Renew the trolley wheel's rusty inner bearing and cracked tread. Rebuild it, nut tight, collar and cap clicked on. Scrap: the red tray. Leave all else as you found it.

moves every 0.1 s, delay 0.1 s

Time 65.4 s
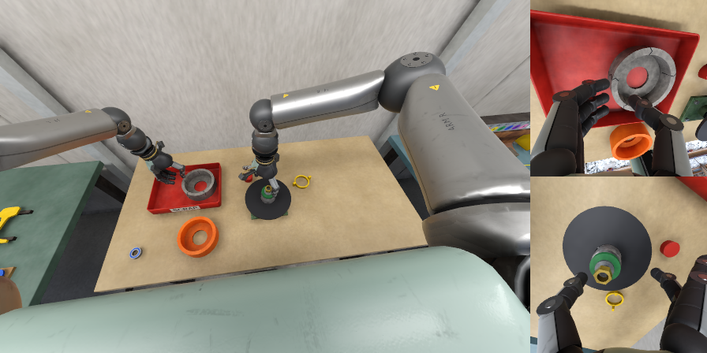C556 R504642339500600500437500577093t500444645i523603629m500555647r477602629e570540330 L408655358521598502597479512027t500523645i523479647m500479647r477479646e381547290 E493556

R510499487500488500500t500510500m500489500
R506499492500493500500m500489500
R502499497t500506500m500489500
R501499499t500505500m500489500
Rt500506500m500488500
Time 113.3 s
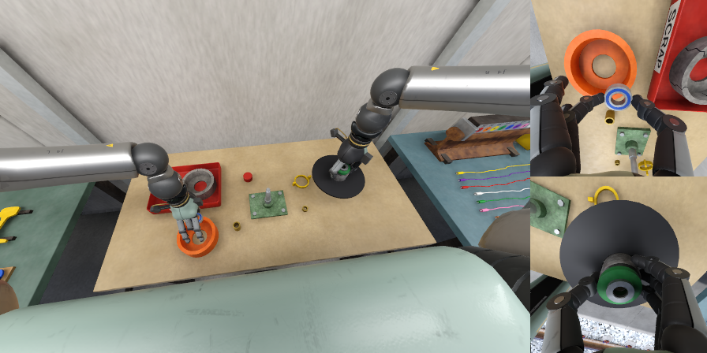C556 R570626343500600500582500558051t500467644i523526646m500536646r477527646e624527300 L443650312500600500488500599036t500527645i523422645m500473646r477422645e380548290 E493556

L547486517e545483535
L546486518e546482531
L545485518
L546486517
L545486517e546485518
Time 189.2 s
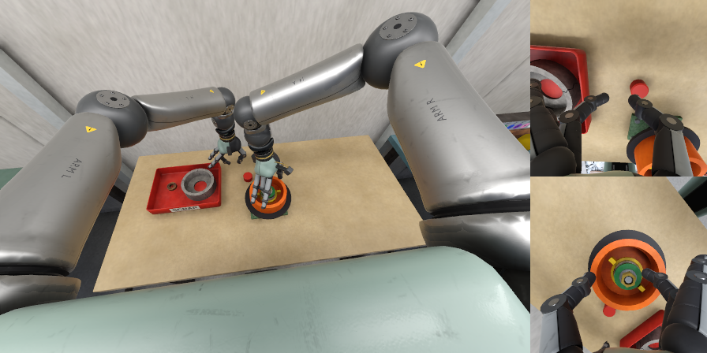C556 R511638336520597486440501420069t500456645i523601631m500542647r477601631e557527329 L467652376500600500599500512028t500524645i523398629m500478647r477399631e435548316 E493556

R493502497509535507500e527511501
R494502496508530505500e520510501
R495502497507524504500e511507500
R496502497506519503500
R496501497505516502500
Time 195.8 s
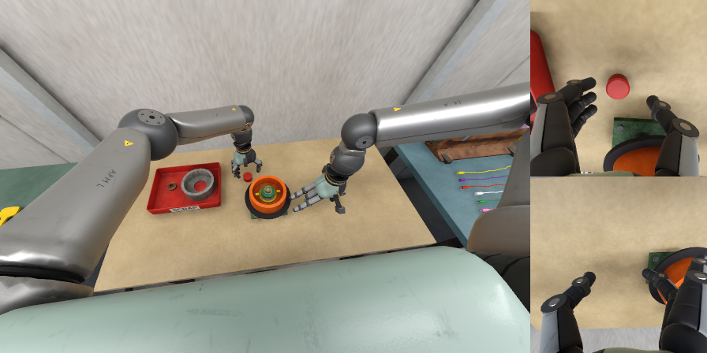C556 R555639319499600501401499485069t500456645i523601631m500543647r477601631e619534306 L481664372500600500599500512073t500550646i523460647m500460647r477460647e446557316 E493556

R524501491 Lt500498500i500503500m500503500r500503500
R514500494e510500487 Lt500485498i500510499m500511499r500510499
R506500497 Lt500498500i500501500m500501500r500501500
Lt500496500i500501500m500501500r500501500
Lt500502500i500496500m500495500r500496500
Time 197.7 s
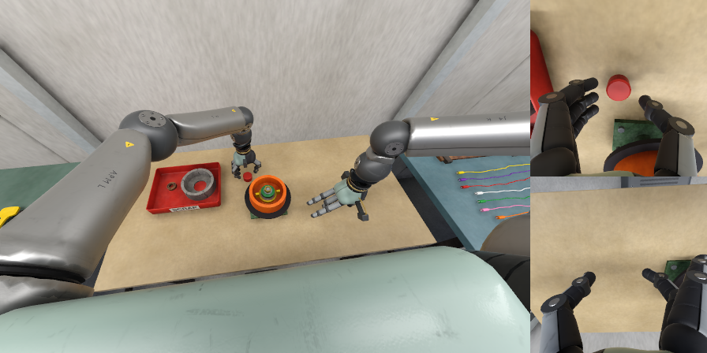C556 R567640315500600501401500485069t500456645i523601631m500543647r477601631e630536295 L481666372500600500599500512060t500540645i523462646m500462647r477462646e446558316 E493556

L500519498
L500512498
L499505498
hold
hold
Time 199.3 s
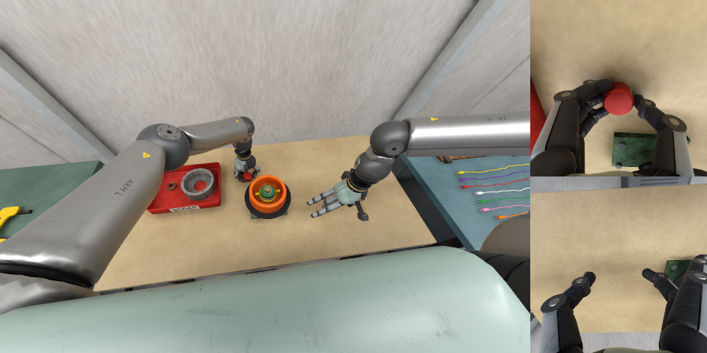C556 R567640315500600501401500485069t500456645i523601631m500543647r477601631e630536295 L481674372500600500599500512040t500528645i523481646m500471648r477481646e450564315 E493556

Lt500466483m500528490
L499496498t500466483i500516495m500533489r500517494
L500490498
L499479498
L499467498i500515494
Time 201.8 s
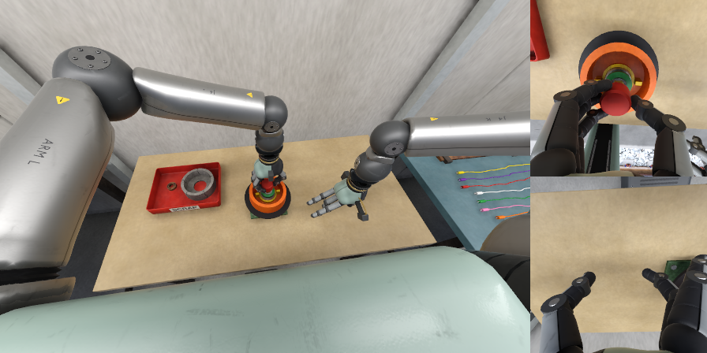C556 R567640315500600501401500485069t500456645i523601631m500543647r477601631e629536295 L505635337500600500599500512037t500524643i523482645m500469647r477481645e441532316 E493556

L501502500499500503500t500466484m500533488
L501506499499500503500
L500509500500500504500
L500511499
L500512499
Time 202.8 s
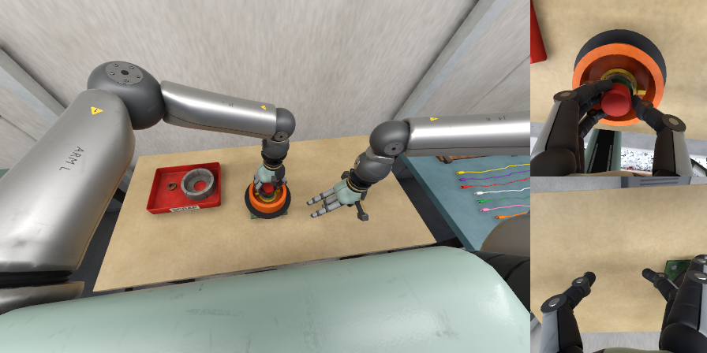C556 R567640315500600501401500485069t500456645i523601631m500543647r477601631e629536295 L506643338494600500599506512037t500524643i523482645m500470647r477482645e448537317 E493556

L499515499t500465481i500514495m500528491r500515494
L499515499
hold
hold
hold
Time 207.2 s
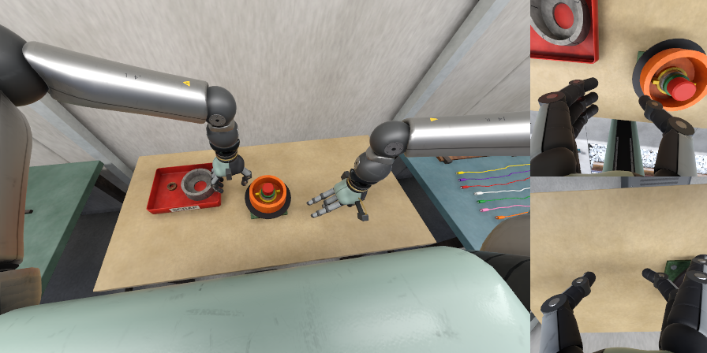C556 R567640315500600501401500485069t500456645i523601631m500543647r477601631e630536295 L474628333494600499599506512060t500540645i523462647m500462647r477462647e417521310 E493556

hold
hold
hold
hold
hold
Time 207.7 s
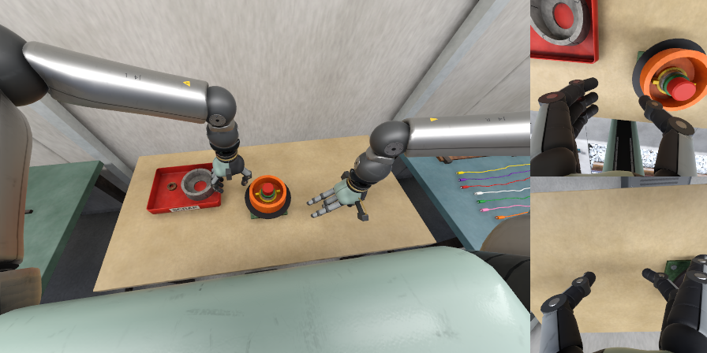C556 R567640315500600501401500485069t500456645i523601631m500543647r477601631e630536295 L474628333494600499599506512060t500540645i523462647m500462647r477462647e417521310 E493556

done
